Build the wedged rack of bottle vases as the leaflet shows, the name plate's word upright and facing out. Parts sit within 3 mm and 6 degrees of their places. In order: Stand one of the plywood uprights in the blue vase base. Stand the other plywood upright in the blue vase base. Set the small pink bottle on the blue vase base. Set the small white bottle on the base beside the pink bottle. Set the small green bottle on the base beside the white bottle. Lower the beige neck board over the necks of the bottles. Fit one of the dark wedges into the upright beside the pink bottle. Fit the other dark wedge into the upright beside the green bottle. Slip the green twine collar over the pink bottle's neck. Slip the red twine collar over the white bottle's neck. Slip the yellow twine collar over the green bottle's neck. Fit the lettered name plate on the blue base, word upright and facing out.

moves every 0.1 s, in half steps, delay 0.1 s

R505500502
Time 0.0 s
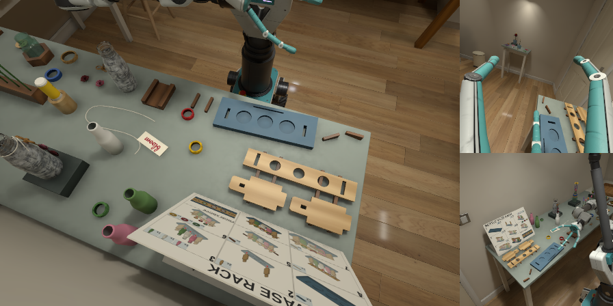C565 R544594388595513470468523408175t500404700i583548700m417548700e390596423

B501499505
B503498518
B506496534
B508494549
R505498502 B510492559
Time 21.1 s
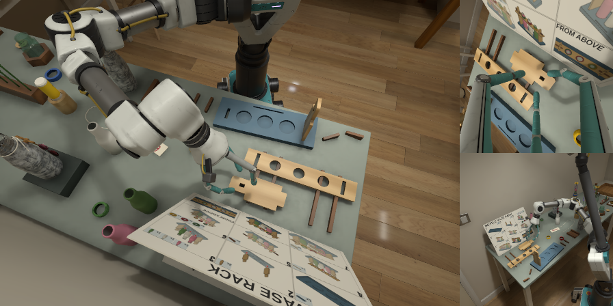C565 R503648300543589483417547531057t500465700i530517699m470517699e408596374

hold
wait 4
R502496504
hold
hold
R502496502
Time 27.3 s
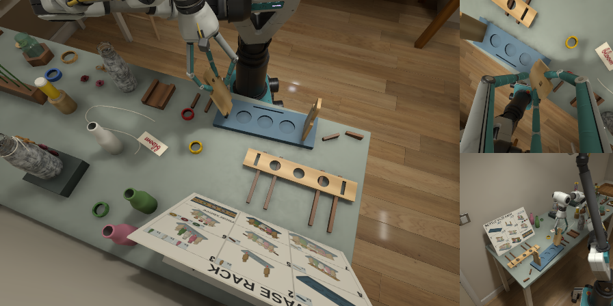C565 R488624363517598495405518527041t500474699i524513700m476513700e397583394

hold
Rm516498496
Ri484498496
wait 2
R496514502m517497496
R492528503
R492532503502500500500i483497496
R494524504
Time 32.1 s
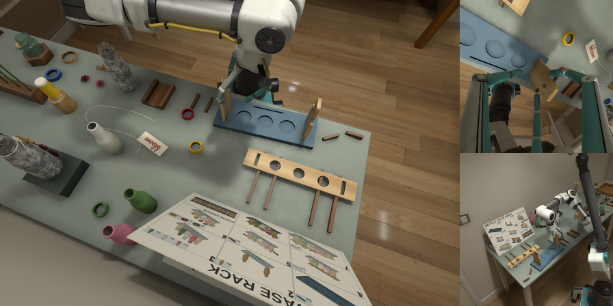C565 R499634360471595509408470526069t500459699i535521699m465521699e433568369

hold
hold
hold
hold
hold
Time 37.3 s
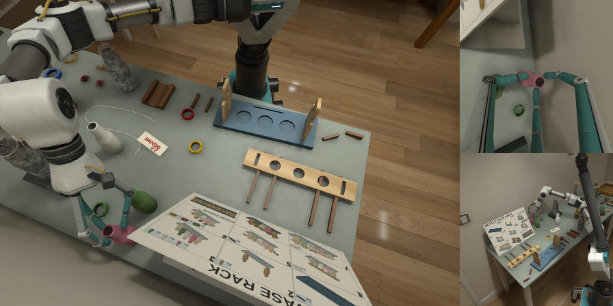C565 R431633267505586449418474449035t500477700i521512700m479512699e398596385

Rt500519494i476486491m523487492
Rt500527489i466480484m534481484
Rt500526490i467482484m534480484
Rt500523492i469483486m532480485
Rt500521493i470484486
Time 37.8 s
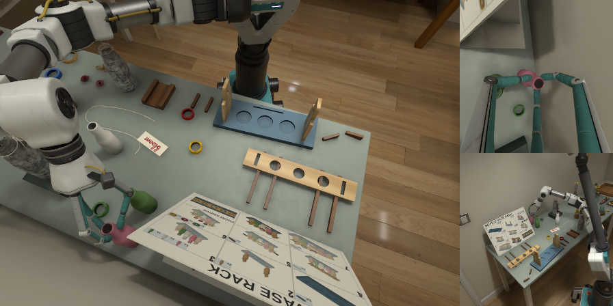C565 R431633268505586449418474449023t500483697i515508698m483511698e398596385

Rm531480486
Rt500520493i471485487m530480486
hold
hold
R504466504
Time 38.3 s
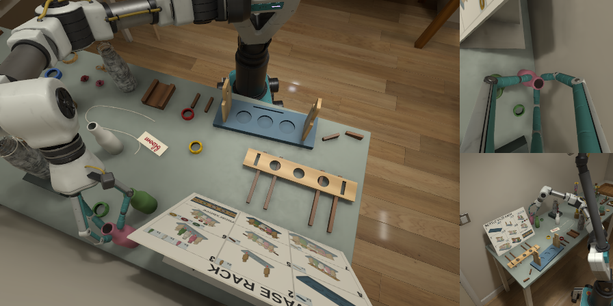C565 R431633268505586449418474449024t500483697i515509698m483511698e398596385

R509432507i472486487m529480486e513472491
R523400516
R538388529502500502500
R551386538i474485488m532482485
R559388542
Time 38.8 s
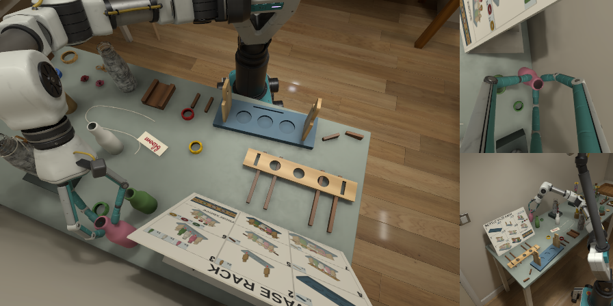C565 R435617270505586449418474448023t500483697i513509697m481509698e402588384

R560390546502500502500
R562390545
R568396549504500502500e538444493
R574404554
R583418562m533482485
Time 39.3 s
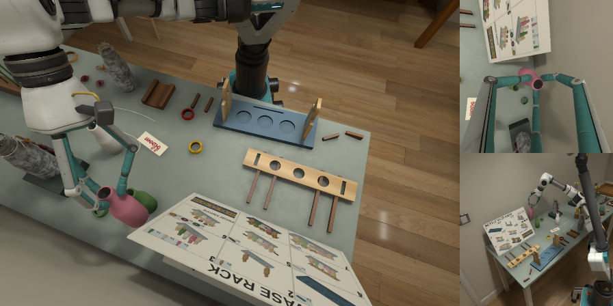C565 R448595280504587451419475448023t500483697i514509697m482509698e409575383

R591436567504500502500
R598456571
R602472574
R604488578502500500500
R604498578504500500500e520480498
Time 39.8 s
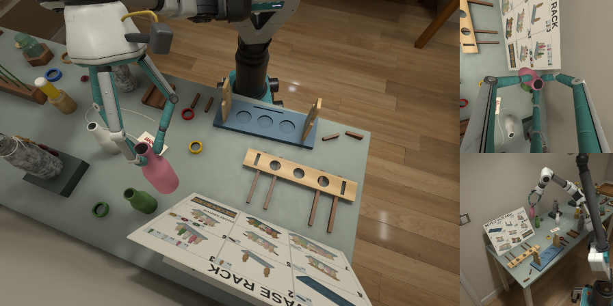C565 R468584295503588453419475448023t500483697i514509697m482510698e415568382

R604512576e520482496
R602520576504500502500e522482494
R602530574
R600538575504500500500
R598550571
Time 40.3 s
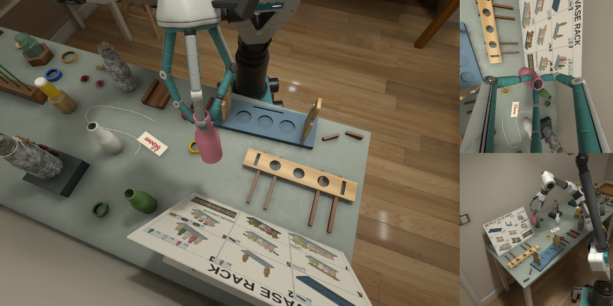C565 R491588311502589454419475447023t500483697i514509697m482510698e420563381

R593558567504500500500
R592560569e529496480
R592562569504498500500e536492479
R591562567504498500500e540490479
R589562567504500500500t499520494
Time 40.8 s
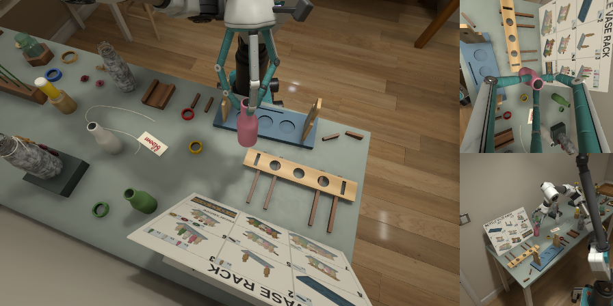C565 R511601326502590456419476447023t500483697i514509697m482510698e428561377

R589562567504500500500
R591564567504500502500
R591564567t499520493i475486489m531484485
R589562565t499519493i476487490m531484486e572488474
R581554562504500500500t499519494e567490479
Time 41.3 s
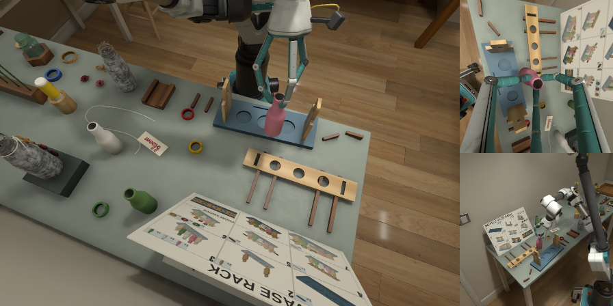C565 R530616340501591458419476446023t500482698i514508697m482510698e443558371

R568546553t499519494e559494481
R545528535t499518494i476488490e539500487
R521514516
hold
hold
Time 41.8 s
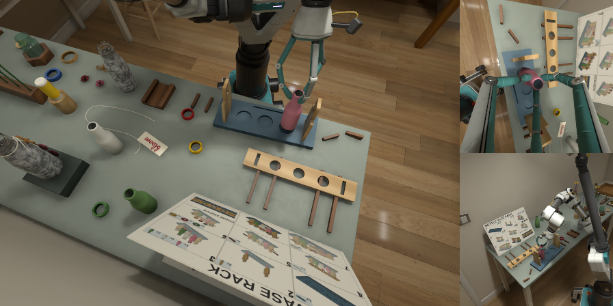C565 R541624348501592460419477446023t500482698i514509697m483510698e452556369

Rt499518494i477488491
hold
hold
R502510500502498500500t499518495
R504522498506500502500t499517495i477488491
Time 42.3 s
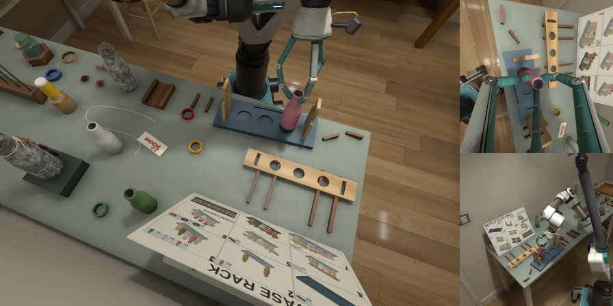C565 R541624348501592460419477446024t500482698i515509698m483510698e452557369

R504528496t499517494
R504526498t499517495i478489492m527485488
R502520502t499516495i479490492
R502518504t499516495m528484487
R502512502t499516495i480490492
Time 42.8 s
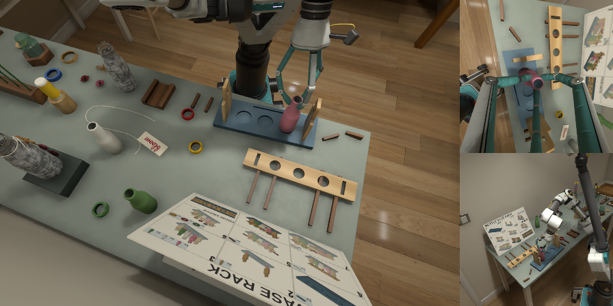C565 R541630347501593463419478445024t500482698i515509698m483510698e453559366

Rt499515495
Rt499515495m527485488
Rt499515495m527484488
Rt499516495m528484487
Rt499516495
Rt499516495
Rt499516495m527484488
Rt499516495
Rt499516495i480491493
Rt499515495
Rt499515495
Rt499508498i490495497m514492495
Rt500501500i500499500m500500501
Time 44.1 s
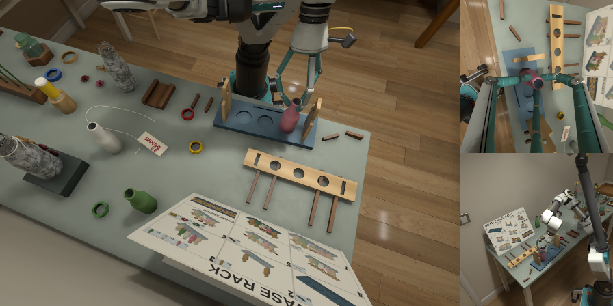C565 R541631347501593463419478445024t500482698i515509698m483510698e453560366

Rt500499500i501500500m499500500
Rt500498500i501501500m499500500
Rt500498500i501501500m499500499
Rt500497500i502501500m499501500
Rt500494500i506503500m495503500
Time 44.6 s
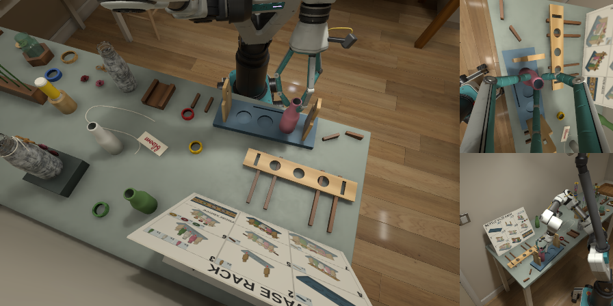C565 R541631347501593463419478445030t500479698i517510698m480511698e453560366

Rt500494501i506503501m495503501
Ri505503501
Rt500498501m499500501
hold
Rt500499500
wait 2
R499468514
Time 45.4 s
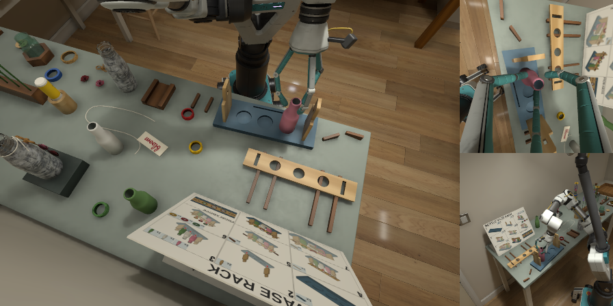C565 R541631347501593463419478445044t500472699i524514699m475514700e453560366

R494436525t500499500i501501500m499501500e486478521
R468410523500498500500e458476533
R435404513498498500500e427486540
R402418500498496500500e397506540
R387436493498496498500e385522541
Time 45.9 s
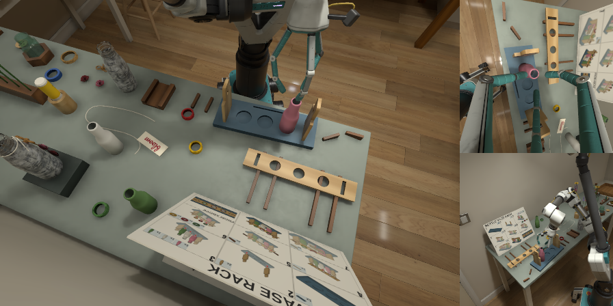C565 R534616350501593462420478445046t500471699i525515699m474515700e442556373

R395460492
R411480495498498500500
R427492496
R433496495
R433496495498500500500
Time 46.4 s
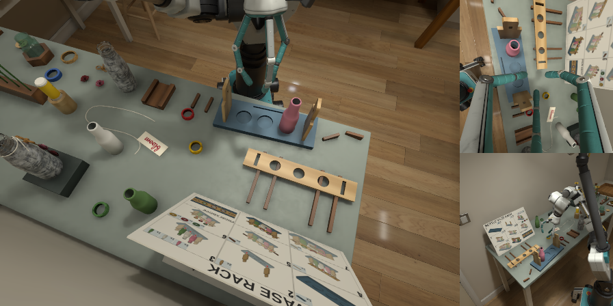C565 R513610348503592461421479443046t500471699i525515699m474515700e423562379

R431498495
R431498495498498500500e434538533
R431498495e437536537
R433498495498498500500
R431498495
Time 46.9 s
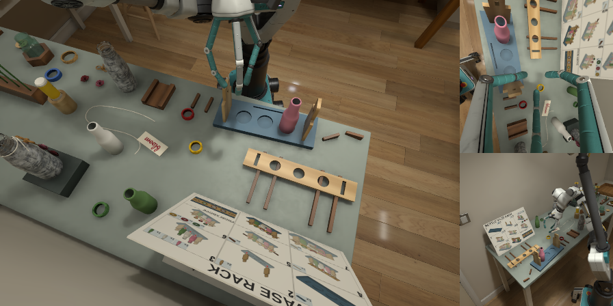C565 R498610346504592460421478442046t500471699i525515699m474515700e410570387

R432498497
R432498497498498500500
R431498495
R431498495
R431498495498500500500
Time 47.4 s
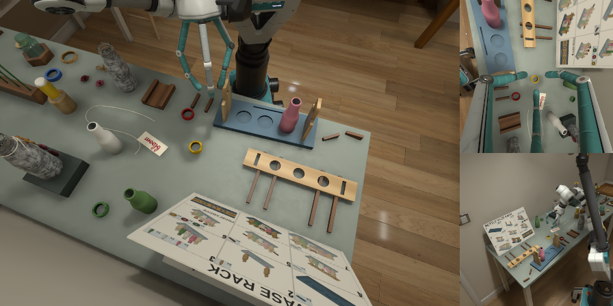C565 R482610345505591459422478442046t500471699i525515699m474515700e399579394

R431498495e457542545
R433496495498498500500
R433496495
R433498495498498500500
R431498495
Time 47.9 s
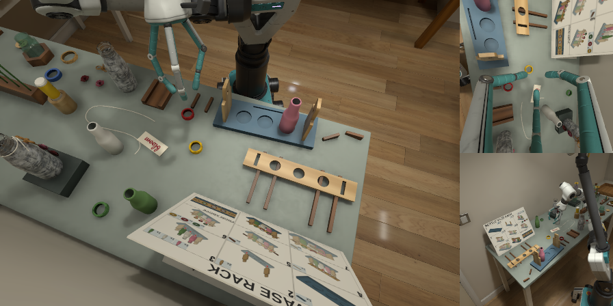C565 R467610343506591458422478441046t500471699i525515699m474515700e390588403

R431500495
R431502495498500500500
R431504495498498500500
R432506497
R434508497498498500500
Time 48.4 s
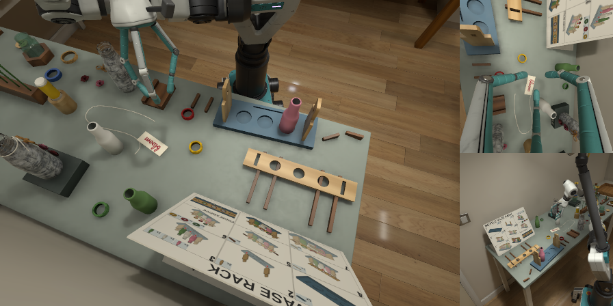C565 R451611342507590457423477440046t500471699i525515699m474515700e385597411

R433508495
R433510495
R433510495498498500500
R433512495
R433514495
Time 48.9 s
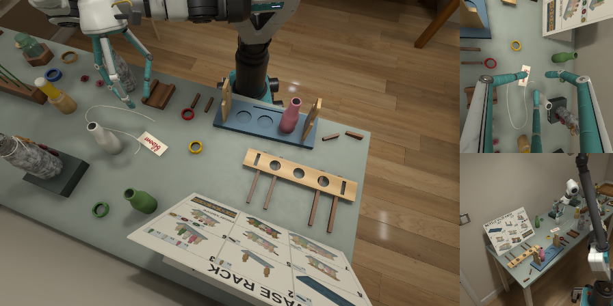C565 R436613340508590456424477440046t500471699i525515699m474515700e381606419

R436516497498500500500
R431518495
R411524493498498500500
R395530492498498498500
R395530492496498498500
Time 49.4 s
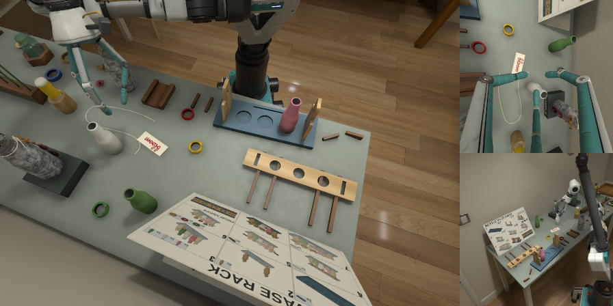C565 R420618338509589455424477439046t500471699i525515699m474515700e379614428

R413524495
R448514498
hold
R496498502500500502500
R502496502
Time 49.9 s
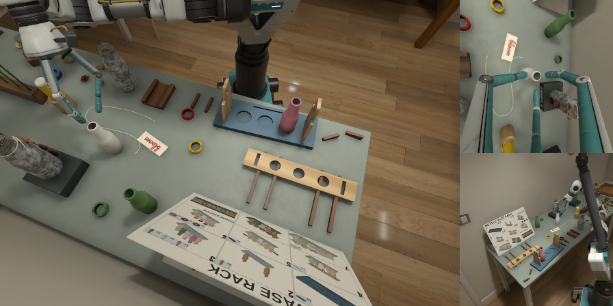C565 R405622337510588454424477439046t500471699i525515699m474515700e378618434

hold
hold
hold
R504520496
R507542489
R507556483
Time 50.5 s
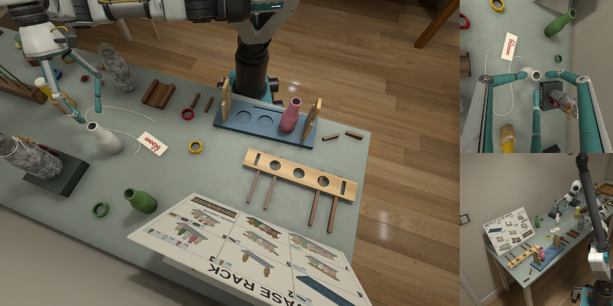C565 R405624336509588454424476439046t500471699i525515699m474515700e378618434

R506552479
R505534486
R504516494
hold
Rt500502500i498499500m503498500
